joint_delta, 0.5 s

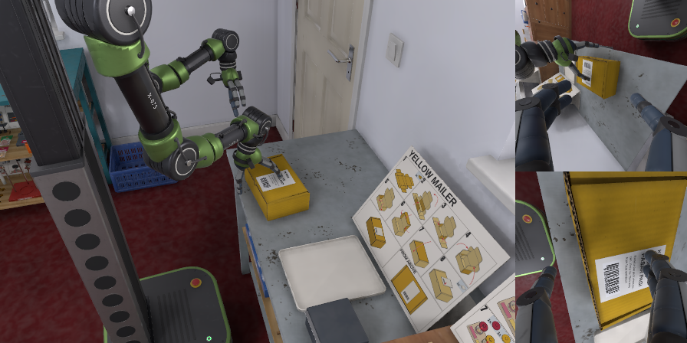R joints -36 6 76 12 -99 36, 419 26 71, 32 1 -95, 95 1 32, 126, tips 0 -75 145, 12 69 148, -12 69 149. L joints 26 -1 105 8 -107 -113, 418 263 220, 1 -74 -67, -1 67 -74, 85, tips 0 52 146, 12 -50 147, -12 -50 147. Torso joints 795. Base. Camera 121 -993 977, 21 74 -63, 95 -30 -3

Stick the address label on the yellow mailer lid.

R485333794446447501500t500501500i500504499m500504498 L537489526498481464541t500551480i500448481m500448482 B500500500
